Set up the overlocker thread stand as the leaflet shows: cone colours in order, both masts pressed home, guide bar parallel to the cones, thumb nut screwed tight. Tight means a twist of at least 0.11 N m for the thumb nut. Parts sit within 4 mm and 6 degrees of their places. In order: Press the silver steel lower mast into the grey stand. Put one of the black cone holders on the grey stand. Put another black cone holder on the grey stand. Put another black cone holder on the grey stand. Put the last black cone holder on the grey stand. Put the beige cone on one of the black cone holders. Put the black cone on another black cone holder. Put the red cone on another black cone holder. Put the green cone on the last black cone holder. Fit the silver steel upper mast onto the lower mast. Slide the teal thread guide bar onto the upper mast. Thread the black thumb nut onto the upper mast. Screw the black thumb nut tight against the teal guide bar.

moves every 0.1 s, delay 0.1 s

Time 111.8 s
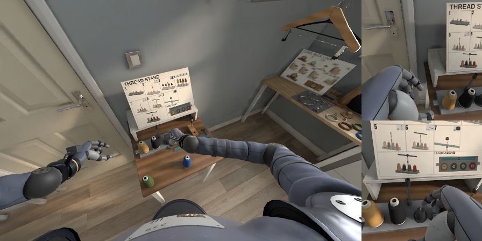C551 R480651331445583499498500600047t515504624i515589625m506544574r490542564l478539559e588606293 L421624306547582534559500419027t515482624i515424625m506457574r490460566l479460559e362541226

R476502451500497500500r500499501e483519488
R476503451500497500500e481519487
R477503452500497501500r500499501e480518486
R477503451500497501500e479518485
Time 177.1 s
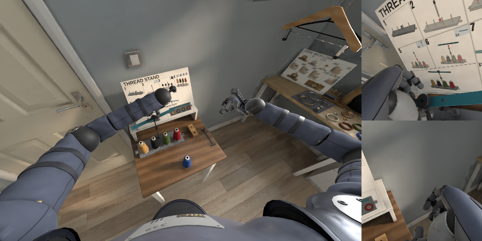C551 R558624373447582523540500592019t517523606i517571607m507543574r490540565l479540559e625579276 L461630362500600500584500446026t515479624i516421626m506456574r490460566l479461560e420587297

L499499499
L499500499
L499499499
hold
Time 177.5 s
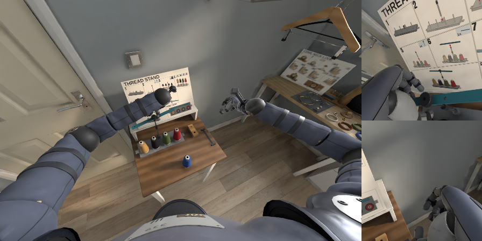C551 R558624373448582523540500592019t517523606i517571607m507543574r490540565l479540559e625579276 L461629362500600500584500446023t515480624i516426625m506456574r490460566l479461560e419587298

hold
hold
L498492499t500501500i499499500
L495484497500502500500
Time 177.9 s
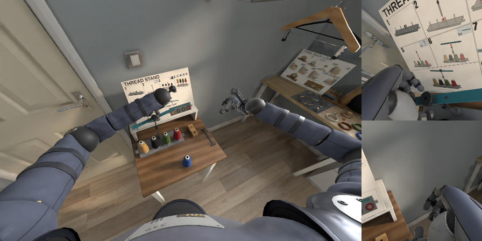C551 R558624373448582523540500592019t517523606i517571607m507543574r490540565l479540559e625579277 L461629362500600500584500446023t515480624i516426625m506456574r490460566l479461560e419587298

L487486492500508500500
L479493486500513500500
L473498483500517500500e457496480
L471500482500518500500e454494476
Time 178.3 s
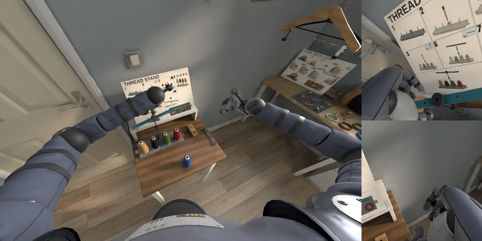C551 R558624373447582523540500592019t517523606i517571607m507543574r490540565l479540559e625579277 L456624358500600500578500438025t514480624i515426625m506456574r490460566l479461560e410586295

L472502483500518499500
L477505485500516499500
L484509490500510500500
L491515494499505500500
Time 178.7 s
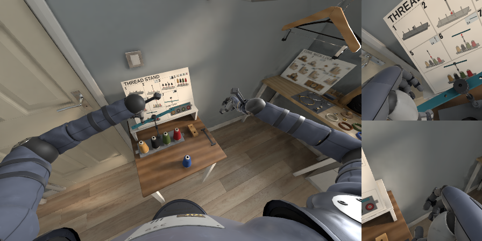C551 R558624373448582523540500592019t517523606i517571607m507543574r490540565l479540559e625579277 L445625352500600501560500420025t514480624i515426625m506456574r490460566l479461560e393584284

L496519498
L499519500
L500512500
L500504499
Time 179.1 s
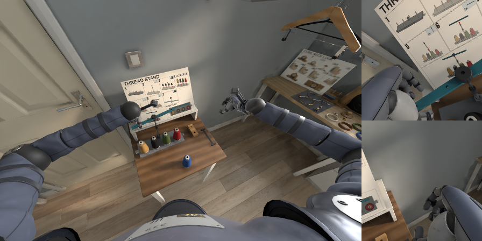C551 R558624373448582523540500592019t517523606i517571607m507543574r490540565l479540559e625579277 L442632350500600500556500417025t514480624i515426625m506456574r490460566l479461560e391586280

hold
hold
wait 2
L500500501
L501501503
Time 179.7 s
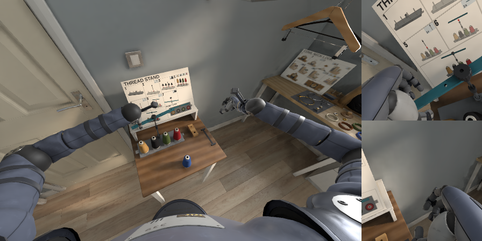C551 R558624373448582523540500592019t517523606i517571607m507543574r490540565l479540559e625579277 L442633350500600500556500417025t514480624i515426625m506456574r490460566l479461560e391586280

L501501503
hold
hold
Lt500499500i500501500
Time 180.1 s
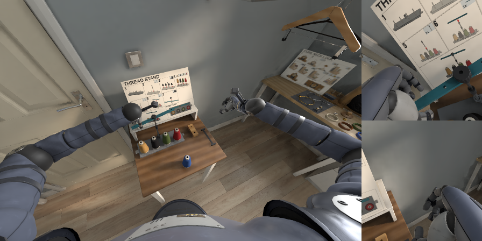C551 R558624373448582523540500592019t517523606i517571607m507543574r490540565l479540559e625579277 L442633351500600500556500417025t514480624i515426625m506456574r490460566l479461560e391587281

Lt500495500i500505500
hold
Li500505500
Lt500496500i500505500
Li500505500
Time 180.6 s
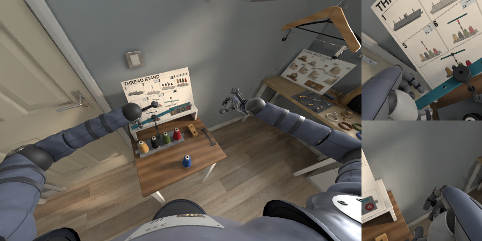C551 R558624373448582523540500592019t517523606i517571607m507543574r490540565l479540559e625579277 L442633351500600500556500417017t515476624i515431625m506457574r490460566l479461560e391587281

Lt500496500
Lt501496499i501505499
Lt502485496i503516495m500500498r500500498l500500498
Lt501496499i501504499m499500500r500500499l501500500
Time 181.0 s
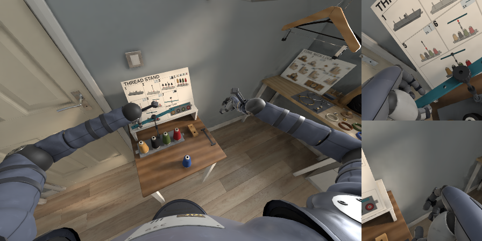C551 R558624373448582523540500592019t517523606i517571607m507543574r490540565l479540559e625579277 L442633351500600500556500417010t515471624i516437625m506456574r490460566l479461560e391587281

Lt501488497i501509497m500500498r500500498l501500498
L498499501500503500500t501485496i501512496m500500497r500500497l501500497
L496498502500507501500t501486496i501512496
L495497504501510501500t501488496i501510497m500500497r500500497
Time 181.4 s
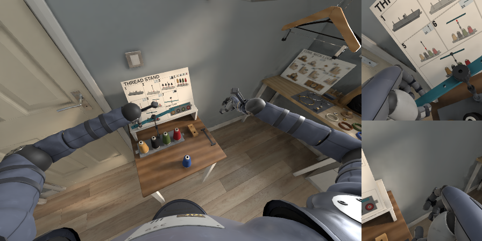C551 R558624373447582523540500592019t517523606i517571607m507543574r490540565l479540559e625579277 L442633351500600500553500415005t515469624i516441624m506456571r490460563l479461557e391586280

L494498506501510500500t500491498i501505499m500500497r500500497l500500498
L495498506500507500500t499494499i500502500m500500497l500500498
L496498504500503500500t498495499i500499500m500500497r500500497l500500498
Lt498495499i500497501r500499499l500499499
